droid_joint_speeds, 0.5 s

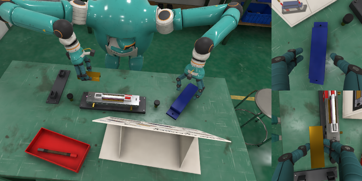R joints 132 82 -79 126 111 -73 73, 434 -125 118, 10 28 -96, 99 -1 10, 29, tips 0 -24 145, 12 23 146, -12 22 146. L joints 101 115 -63 129 -83 68 -82, 458 357 77, 33 -5 -94, -55 -82 -15, 74, tips 0 46 145, 12 -45 147, -12 -45 147. Torso joints 321. Base. Camera 971 96 757, -59 1 -81, -6 100 6

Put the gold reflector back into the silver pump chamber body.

[0.09, -0.81, -0.09, -0.72, -0.13, -0.09, 0.09, 0.89, 0.000, 0.000, 0.000, 0.000, 0.000, 0.000, 0.000, 0.000, 0.000, 0.00, 0.00, 0.00, 0.00, 0.00, 0.00, 0.00, 0.41, 0.000, 0.000, 0.000, 0.000, 0.000, 0.000, 0.000, 0.000, 0.000, 0.002, 0.000, 0.000, 0.000]
